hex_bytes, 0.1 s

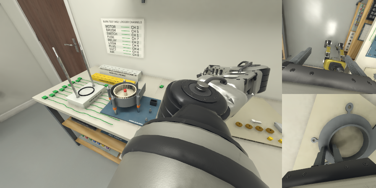R 415 459 539, 0 100 0, 92 0 40, 24. L -304 45 -131, 0 100 0, 40 0 91, 110. Base. Head -66 38. Camera 488, 0 61 79, 100 0 0

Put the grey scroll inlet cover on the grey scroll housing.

80180080780080081EFFF800800800800800800000800800800800800
